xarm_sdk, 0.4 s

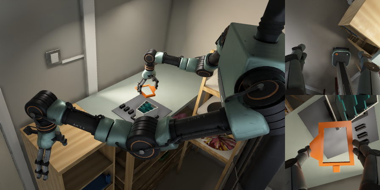R 441 -485 148, -3 -2 -100, 80 60 -3, 101, tips 0 -61 146, 12 55 147, -12 59 147. L 657 237 261, 0 0 -100, 0 -100 0, 126, tips 0 75 145, 12 -74 147, -12 -74 147. Base. Camera 301 674 904, 12 -81 -57, -98 -20 9
right.set_servo_cartesian([440.8, -484.9, 148.3, -178.3, -0.2, 127.1])
right.set_gripper_position(679)
right.move_thumb(0.0, -60.8, 145.7)
right.move_index(11.5, 55.1, 146.8)
right.move_middle(-11.5, 58.9, 146.7)
left.set_servo_cartesian([657.3, 237.4, 260.9, -179.9, 0.2, 0.0])
left.set_gripper_position(850)
left.move_thumb(0.0, 75.1, 145.4)
left.move_index(11.5, -74.1, 146.5)
left.move_middle(-11.5, -74.1, 146.5)
base.move(0.0, 0.0, 0.0)

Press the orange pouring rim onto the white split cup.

right.set_servo_cartesian([428.6, -427.7, 149.7, -178.1, -0.4, 95.2])
right.set_gripper_position(578)
right.move_thumb(0.0, -40.0, 146.8)
right.move_index(11.5, 37.1, 147.6)
right.move_middle(-11.5, 42.7, 147.6)
left.set_servo_cartesian([657.1, 237.0, 261.3, -179.9, 0.2, 0.0])
base.move(0.1, 0.0, 0.0)
